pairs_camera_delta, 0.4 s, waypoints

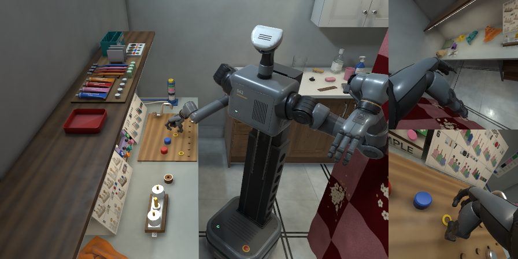R -124 8 1850, -1 81 59, -87 -30 39, 24, tips 17 19 108, 26 74 109, 6 44 75, -13 40 66. L 486 61 948, 0 80 60, 69 -43 58, 96, tips 17 13 122, 29 -106 123, 6 -107 125, -18 -107 121. Base. Camera 1158, 0 -80 -60

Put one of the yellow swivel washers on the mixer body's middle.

R: position x=+5 y=-2 z=+8 rotation rx=+0.3 ry=+0.9 rz=+0.3 grip=+1 thumb thumb_x=+0 thumb_y=+0 thumb_z=+0 index index_x=+0 index_y=+0 index_z=+0 middle middle_x=+0 middle_y=+0 middle_z=-1 ring ring_x=+0 ring_y=+0 ring_z=+0 | L: position x=+0 y=+0 z=+0 | base forward=+0 left=+0 turn_left=+0.0
